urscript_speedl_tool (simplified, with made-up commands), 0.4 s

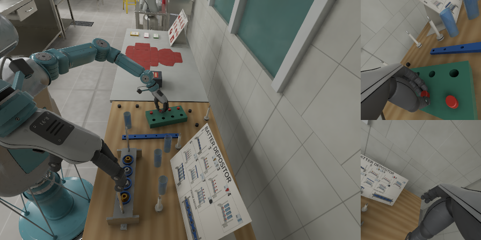R -127 314 179, 0 100 0, 99 0 -16, 96, tips 15 -12 123, 21 106 124, 4 106 125. L -37 802 920, 0 100 0, -92 0 40, 11, tips 15 -34 124, 24 -61 125, 7 -61 125. Base. Camera 856, 8 69 72, 99 -11 0

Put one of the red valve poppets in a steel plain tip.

right: speedl(in_tool([0.000, 0.000, 0.000, 0.00, 0.00, 0.00]), a=5)
right: rq_move(0)
right: set_thumb([0.000, 0.000, 0.000])
right: set_index([0.000, 0.000, 0.000])
right: set_middle([0.000, 0.000, 0.000])
left: speedl(in_tool([0.000, -0.001, -0.041, 0.00, 0.00, 0.00]), a=5)
left: rq_move(255)
left: set_thumb([0.000, 0.000, 0.000])
left: set_index([0.000, 0.000, 0.000])
left: set_middle([0.000, 0.000, 0.000])
set_base([0.000, 0.000, 0.000])
